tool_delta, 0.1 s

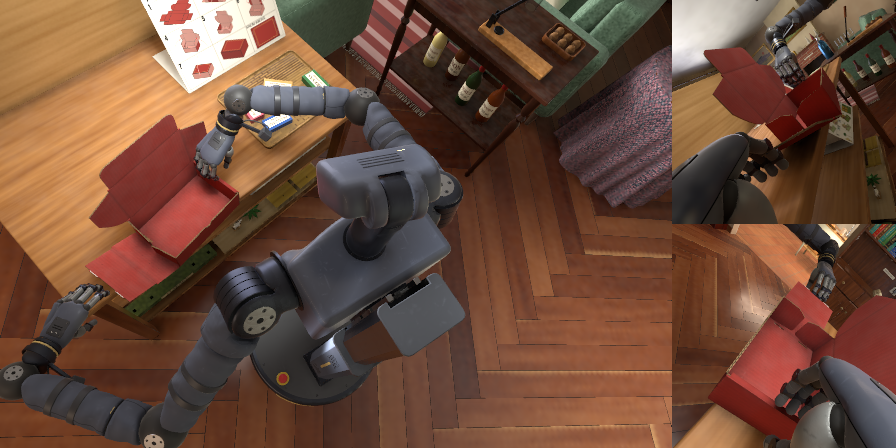R -159 1043 569, -2 100 -1, -59 -2 -81, 30, tips 15 24 125, 21 69 126, 4 68 125, -13 69 121, -28 72 109. L -419 1095 188, 15 88 45, -29 48 -83, 66, tips 15 -6 124, 21 -87 125, 4 -88 125, -12 -88 122, -28 -90 109. Base. Camera 1917, 15 91 38, 99 -16 0

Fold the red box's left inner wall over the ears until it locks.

R499498515503502500510t500500499i500500500m499519506r500500500l500500500 L498500501500500500501t500501500i500501500m500500500r500500500l500500500 B500500500
